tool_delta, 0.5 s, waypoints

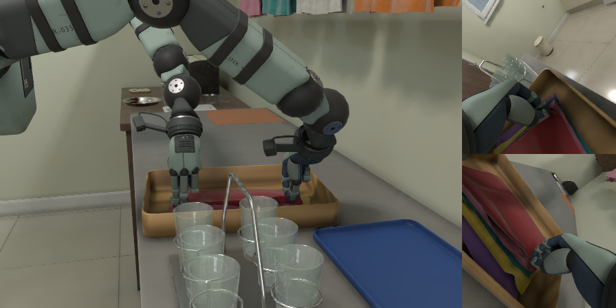R 114 308 736, 0 100 0, -14 0 99, 0, tips 17 41 102, 19 52 104, 5 39 104, -8 36 47. L -90 306 709, 0 100 -1, -13 1 99, 0, tips 12 -30 104, 18 -39 104, 5 -34 103, -8 -36 47. Base. Camera 342, 0 29 96, 100 0 0

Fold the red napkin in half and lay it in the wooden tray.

R502498500500499500529t496476502i500509501m500521501r500499507 L498498500499499500527t501512501i502479502m501475503r500502507 B500500500
